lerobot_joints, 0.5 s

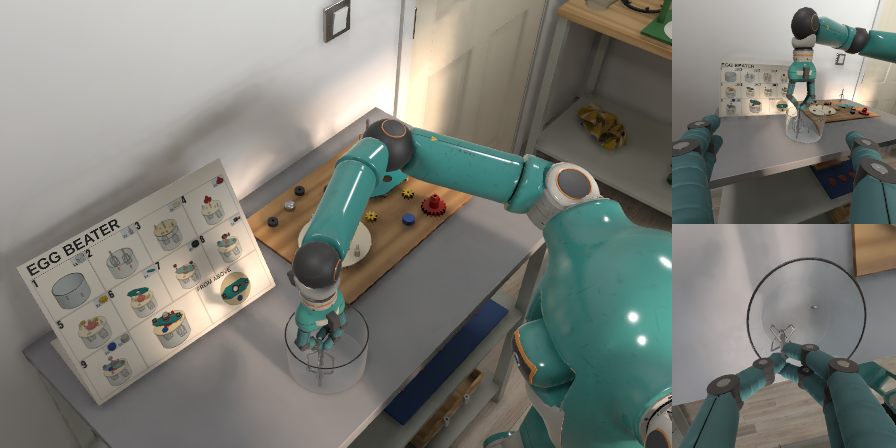R joints 113 49 -81 89 -78 94 33, 507 -102 135, -3 -10 -99, -85 -52 7, 0, tips 0 -7 145, 12 7 146, -12 3 144. L joints 25 41 18 117 -69 66 -135, 454 196 197, 36 -93 -7, -93 -37 0, 126, tips 0 75 145, 12 -74 147, -12 -74 147. Torso joints 446. Base. Camera 572 609 1170, -9 -69 -72, -99 13 0
{"right_j1.pos": 113.4, "right_j2.pos": 48.5, "right_j3.pos": -80.9, "right_j4.pos": 89.1, "right_j5.pos": -78.0, "right_j6.pos": 93.7, "right_j7.pos": 32.9, "right_grip.pos": 0, "right_thumb_x.pos": 0.0, "right_thumb_y.pos": -6.8, "right_thumb_z.pos": 144.8, "right_index_x.pos": 11.5, "right_index_y.pos": 6.9, "right_index_z.pos": 145.9, "right_middle_x.pos": -11.5, "right_middle_y.pos": 2.5, "right_middle_z.pos": 144.3, "left_j1.pos": 24.7, "left_j2.pos": 41.2, "left_j3.pos": 18.0, "left_j4.pos": 117.3, "left_j5.pos": -69.1, "left_j6.pos": 66.0, "left_j7.pos": -134.8, "left_grip.pos": 100, "left_thumb_x.pos": 0.0, "left_thumb_y.pos": 75.2, "left_thumb_z.pos": 145.4, "left_index_x.pos": 11.5, "left_index_y.pos": -74.1, "left_index_z.pos": 146.5, "left_middle_x.pos": -11.5, "left_middle_y.pos": -74.1, "left_middle_z.pos": 146.5, "t1.pos": 445.8, "forward.pos": 0.0, "left.pos": 0.0, "turn_left.pos": 0.0}

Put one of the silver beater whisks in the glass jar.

{"right_j1.pos": 112.8, "right_j2.pos": 48.6, "right_j3.pos": -81.2, "right_j4.pos": 89.5, "right_j5.pos": -78.5, "right_j6.pos": 93.1, "right_j7.pos": 33.1, "right_grip.pos": 0, "right_thumb_x.pos": 0.0, "right_thumb_y.pos": -0.3, "right_thumb_z.pos": 142.2, "right_index_x.pos": 11.5, "right_index_y.pos": -2.6, "right_index_z.pos": 141.3, "right_middle_x.pos": -11.5, "right_middle_y.pos": 0.2, "right_middle_z.pos": 142.8, "left_j1.pos": 24.7, "left_j2.pos": 41.2, "left_j3.pos": 18.0, "left_j4.pos": 117.3, "left_j5.pos": -69.1, "left_j6.pos": 66.0, "left_j7.pos": -134.8, "left_grip.pos": 100, "left_thumb_x.pos": 0.0, "left_thumb_y.pos": 75.2, "left_thumb_z.pos": 145.4, "left_index_x.pos": 11.5, "left_index_y.pos": -74.1, "left_index_z.pos": 146.5, "left_middle_x.pos": -11.5, "left_middle_y.pos": -74.1, "left_middle_z.pos": 146.5, "t1.pos": 445.8, "forward.pos": 0.1, "left.pos": 0.0, "turn_left.pos": 0.0}
